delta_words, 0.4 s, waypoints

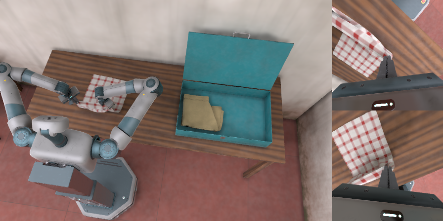R -390 1618 793, 1 99 14, 72 9 -69, 3. L -631 1618 827, 2 99 15, -80 11 -59, 2. Base. Camera 2601, 1 91 42, 100 -1 0

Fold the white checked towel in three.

R left 21 down 29 near 20 tipnear 4 cw 2 close 3 L left 17 down 18 near 1 tipnear 3 cw 2 tipleft 1 close 2 B500500500
